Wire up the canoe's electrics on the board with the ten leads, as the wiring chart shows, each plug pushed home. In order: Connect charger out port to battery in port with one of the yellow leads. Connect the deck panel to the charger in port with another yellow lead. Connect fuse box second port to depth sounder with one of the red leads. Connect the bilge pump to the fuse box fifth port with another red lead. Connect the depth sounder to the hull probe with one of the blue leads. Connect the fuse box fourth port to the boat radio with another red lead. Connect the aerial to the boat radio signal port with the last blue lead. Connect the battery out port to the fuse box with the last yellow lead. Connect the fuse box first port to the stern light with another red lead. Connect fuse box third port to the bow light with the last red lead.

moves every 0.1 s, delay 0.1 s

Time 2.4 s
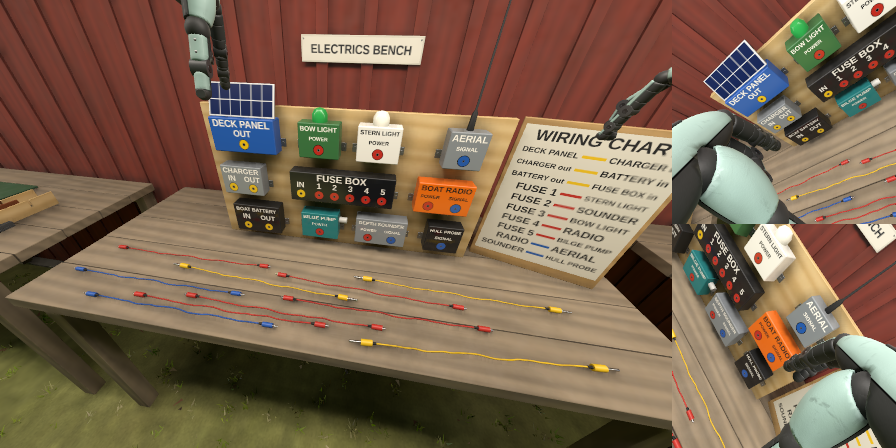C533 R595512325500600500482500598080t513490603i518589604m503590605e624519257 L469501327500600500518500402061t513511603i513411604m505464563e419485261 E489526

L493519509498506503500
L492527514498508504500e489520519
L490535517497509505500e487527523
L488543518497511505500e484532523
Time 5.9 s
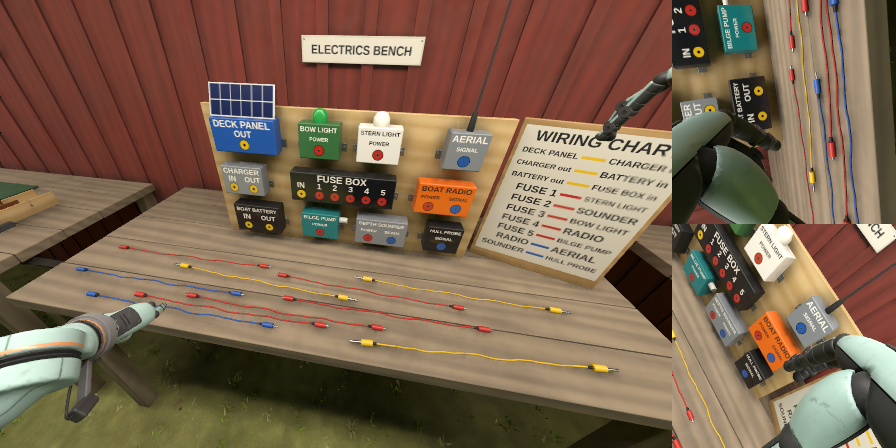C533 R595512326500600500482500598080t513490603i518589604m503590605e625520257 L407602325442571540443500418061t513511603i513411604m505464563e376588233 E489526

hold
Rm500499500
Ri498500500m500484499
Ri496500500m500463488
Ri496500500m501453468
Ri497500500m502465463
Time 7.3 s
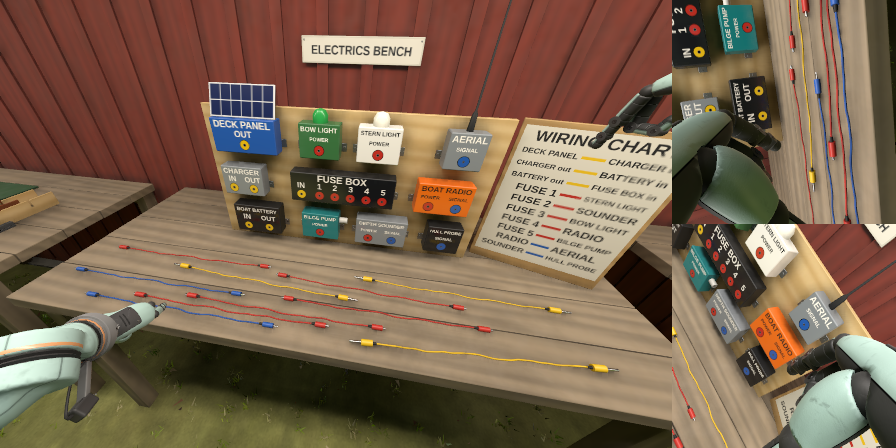C533 R596518329500600498483502599060t513489603i513589604m505536563e625521258 L407601325442571540443500418061t513511603i513411604m505464563e376588233 E489526

R498593535494498498500e510547518
R488612533495494496500e508558519
R477618525499488493500e504566518 Le500500500
R473602517505481486500e497566517
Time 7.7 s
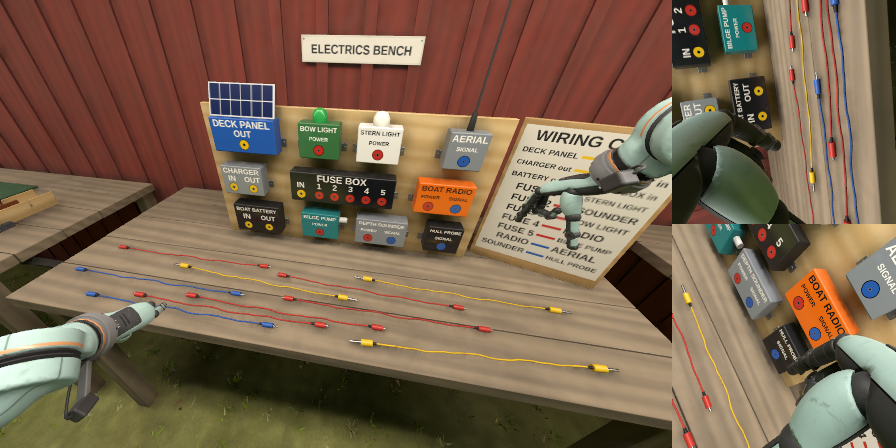C533 R593561343506599490477511597060t513489603i513589604m505536563e629540264 L407601325442571540443500418061t513511603i513411604m505464563e376588233 E489526

R471580513511476480500e490562517
R463562511515473478500e485559515
R452547508518472479500e480556515
R445532505519473482500e477550513
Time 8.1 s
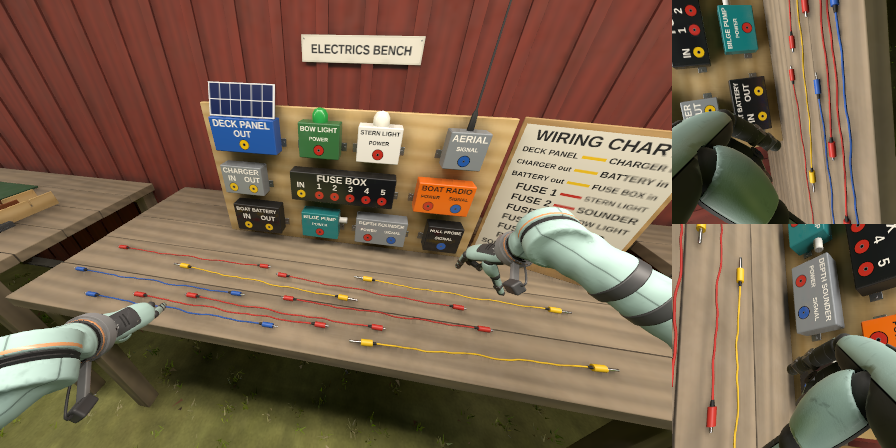C533 R580595350535593513447508584060t513489603i513589604m505536563e626567271 L407601325442571540443500418061t513511603i513411604m505464563e376588233 E489526

R445520501519476485500e476544510
R449508498518479489500e477536507
R458501495515484493500e481527505
R471498495511489496500e487518503
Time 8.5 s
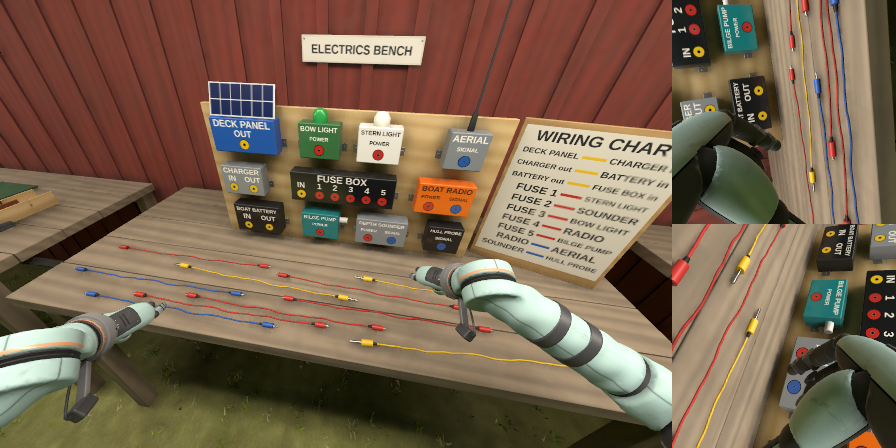C533 R558602352542576550422502563060t513489603i513589604m505536563e616586276 L407601325442571540443500418061t513511603i513411604m505464563e376588233 E489526

R485498497506494498500
hold
hold
hold
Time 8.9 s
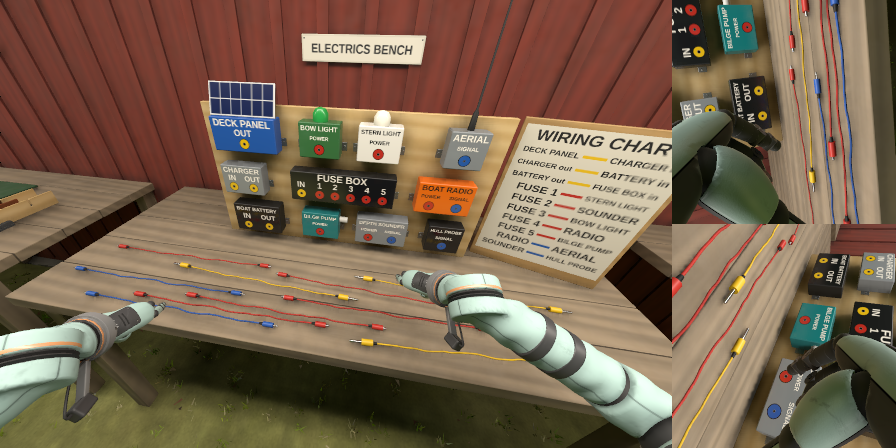C533 R552602351540571558418500557060t513489603i513589604m505536563e613590276 L407601325442571540443500418061t513511603i513411604m505464563e376587233 E489526

R500498499
hold
B502503498
B505510494
B510519490
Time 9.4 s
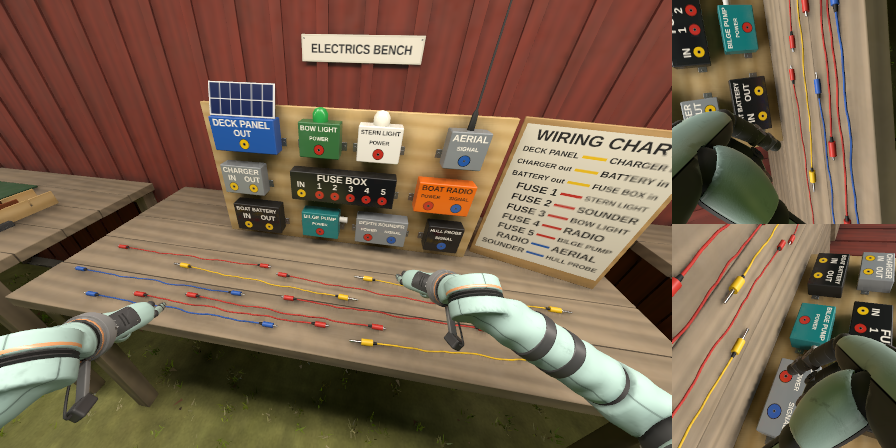C533 R551601351540571558418500557060t513489603i513589604m505536563e612590277 L407601325442571540443500418061t513511603i513411604m505464563e375587233 E489526

B515527486
B519534481
B522541477
B526547474
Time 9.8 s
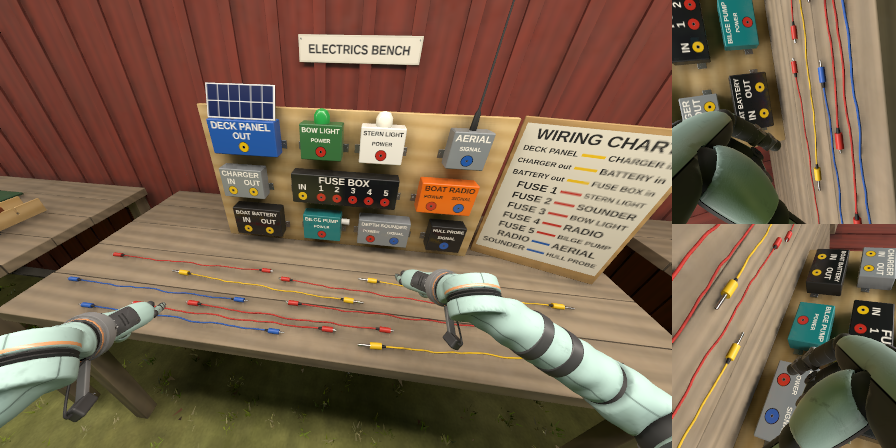C533 R551602352540571558418500557060t513489603i513589604m505536563e612590277 L406601325442571540443500418061t513511603i513411604m505464563e375587233 E489526

B529552472
B531555470
B532557468
L499499499 B533559467
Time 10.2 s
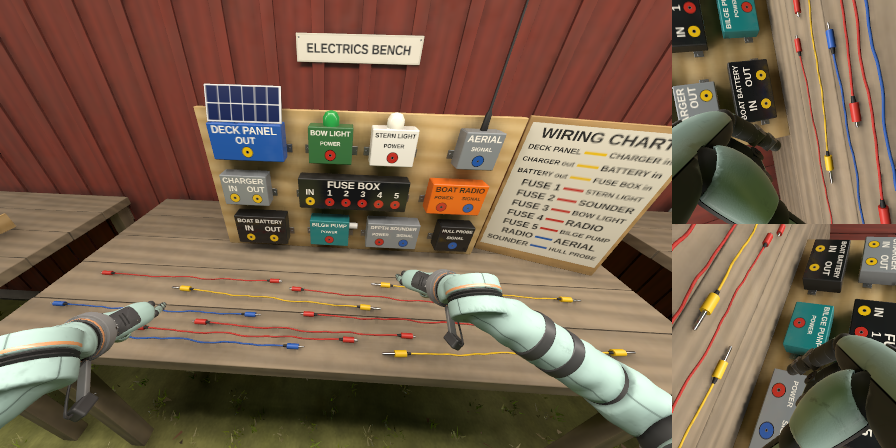C533 R551602351540571558418500557060t513489603i513589604m505536563e612590277 L407601325442571540443500418061t513511603i513411604m505464563e375587233 E489526

B533559467
B533558468
B531556469
B529553471
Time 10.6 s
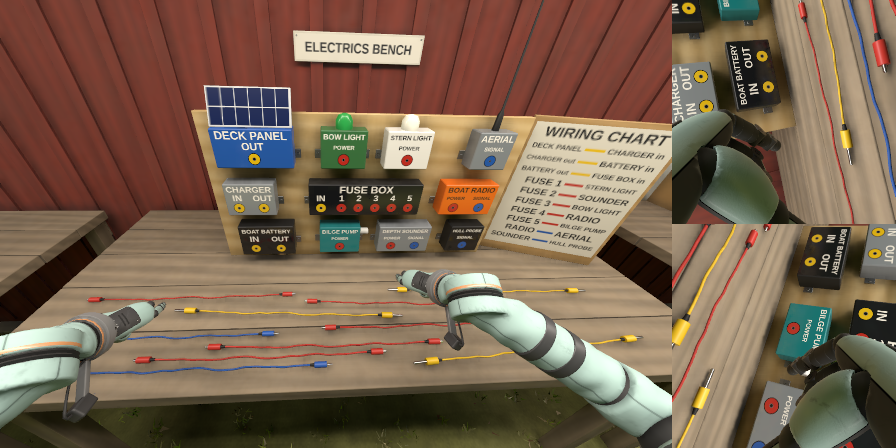C533 R552601351540571558418500557060t513489603i513589604m505536563e613590277 L407601325442571540443500418061t513511603i513411604m505464563e376587233 E489526

B527548474
B524542477
B520536480
B515529484
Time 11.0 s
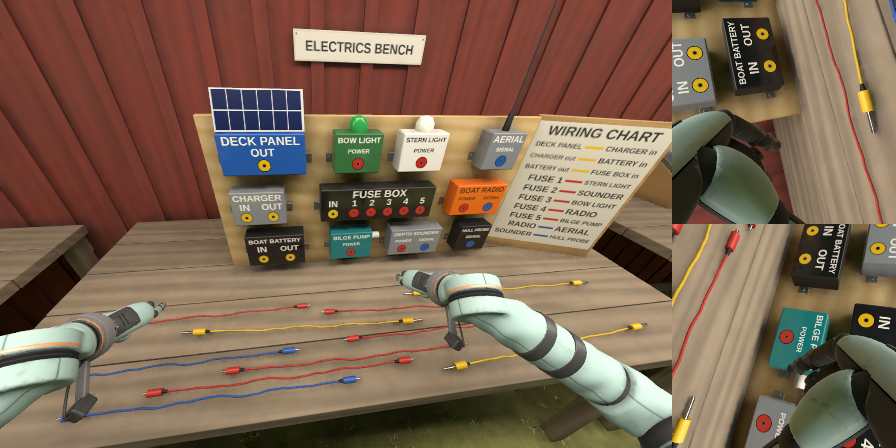C533 R552601351541571558418500557060t513489603i513589604m505536563e614590276 L407601325442571540443500418061t513511603i513411604m505464563e377587233 E489526

B511521488
B507513493
hold
hold
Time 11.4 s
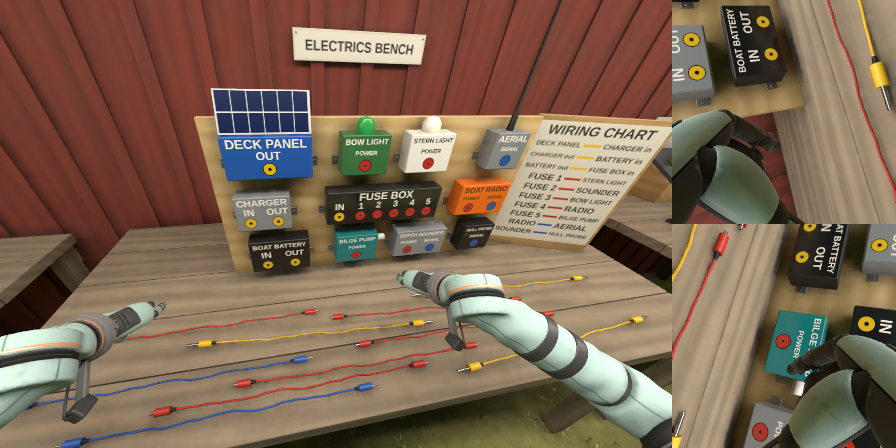C533 R552601351541571558418500557060t513489603i513589604m505536563e614590276 L408601325442571540443500418061t513511603i513411604m505464563e377587232 E489526

hold
hold
hold
hold
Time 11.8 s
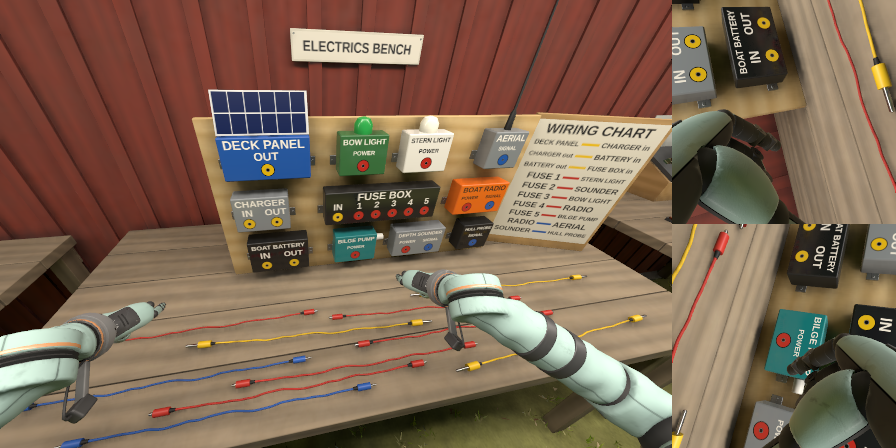C533 R551602351540571558418500557060t513489603i513589604m505536563e612590277 L407601325442571540443500418061t513511603i513411604m505464563e375587233 E489526

E508508
E526525
E542540
E543542
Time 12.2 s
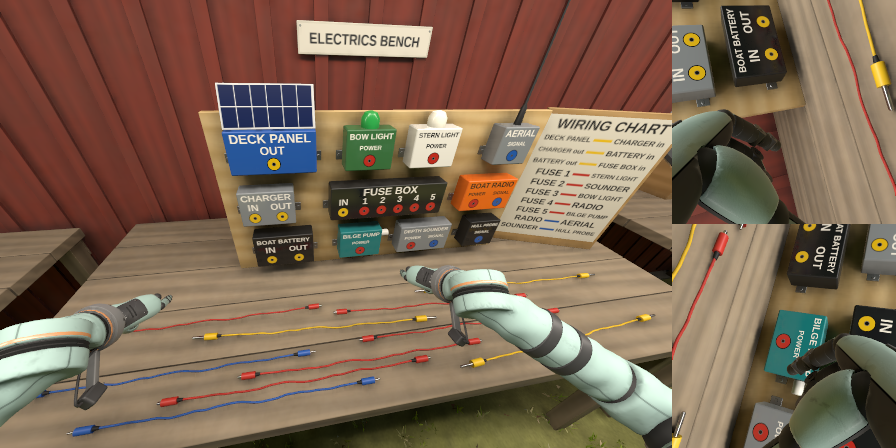C535 R556601350542571557420500560060t513489603i513589604m505536563e615590273 L410601329444571542440500420061t513511603i513411604m505464563e376587237 E491528

hold
hold
hold
hold
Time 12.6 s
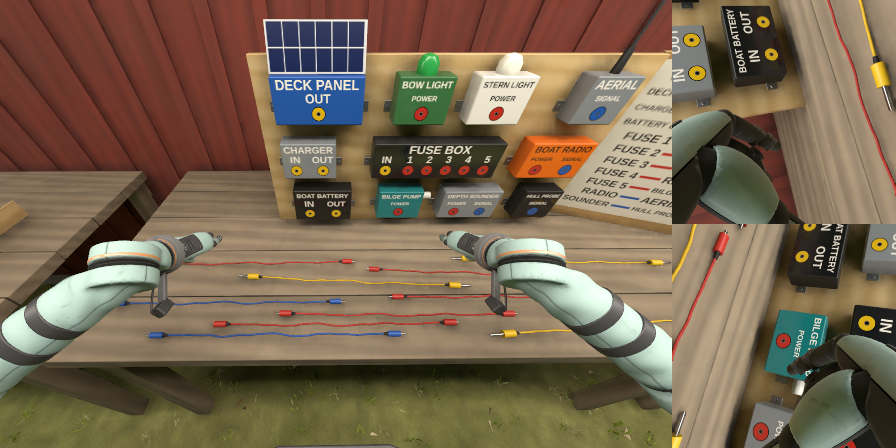C544 R573598342550571550429500571060t513489603i513589604m505536563e620587258 L426598342450571550429500430061t513511603i513411604m505464563e378584257 E500536

hold
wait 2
R500500499500502500500 L502500500500498500500
R501502499500505500500 L505502500500496500500
R502506499500509500500 L508506502500492500500
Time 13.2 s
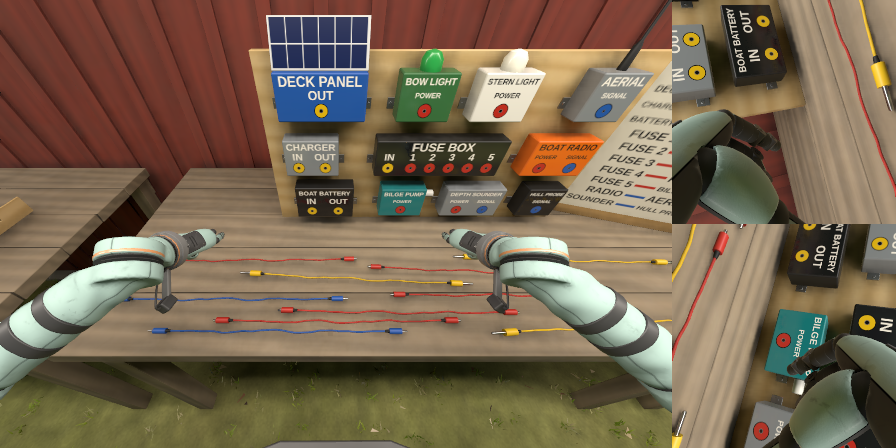C544 R573598342551571549431500572060t513489603i513589604m505536563e619587258 L426598343450571550429500429061t513511603i513411604m505464563e379585259 E500536

R502509499500512500500 L511509503500489500500
R502511499500515500500 L514512504500487500500
R503513499500517500500 L517513505501485500500
R503514499500518499500 L517513505501483500500
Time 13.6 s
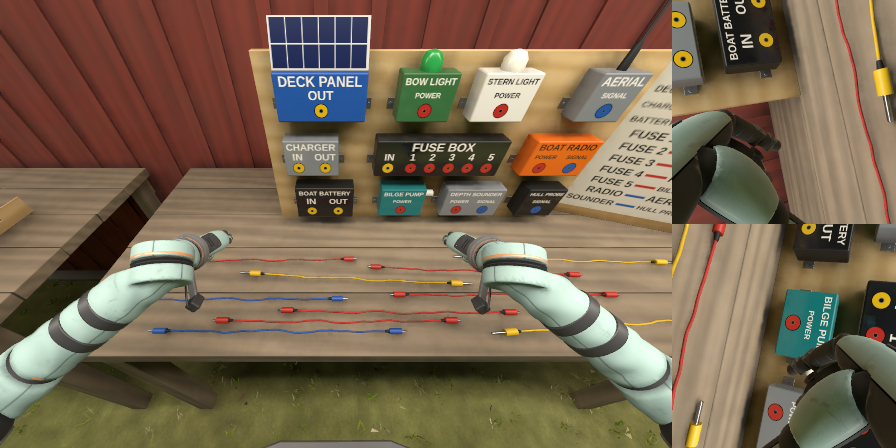C544 R574603342558571539444500583060t513489603i513589604m505536563e614593260 L431603344443571541441500419061t513511603i513411604m505464563e387592264 E500536

R503513499500518499500 L517513504500484500500
R502511499500516500500 L516512504500486500500
R502509499500513500500 L513510503500488501500
R502506498501509499500 L509506502500491501500
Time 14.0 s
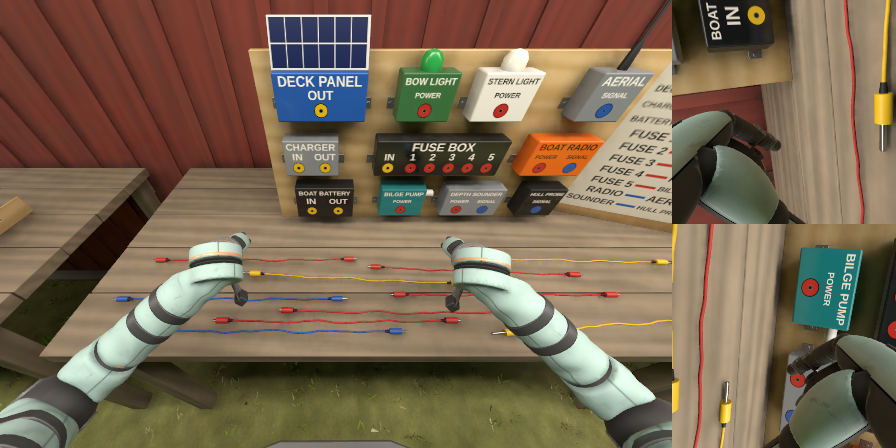C544 R576609341567571523468500595060t513489603i513589604m505536563e604602262 L438609346435571527462500407061t513511603i513411604m505464563e403602270 E500536

R501503498501506499500 L506503500500495500500
R500501499500503500500 L503501499501498500500
hold
L499499499500500500500
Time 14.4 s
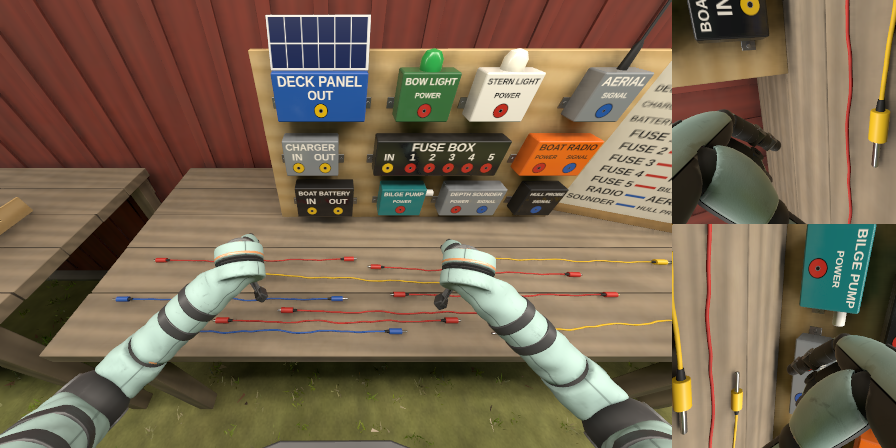C544 R576611341569571516477500597060t513489603i513589604m505536563e600605262 L441611347432571521471500404061t513511603i513411604m505464563e410605272 E500536

hold
hold
hold
R500498498 L500498499
R500497498
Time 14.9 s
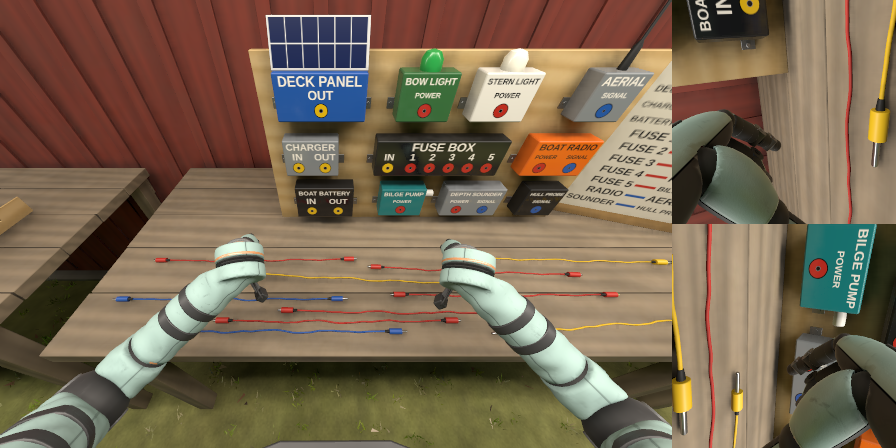C544 R576611341569571516477500597060t513489603i513589604m505536563e600605262 L440612347432571520471500404061t513511603i513411604m505464563e410605272 E500536

hold
hold
hold
R500499499500501500500t500505501i500495501 L500499499t500495501i500505501
R500500499t500511501i500490501 L501500499500499500500t500489501i500510501
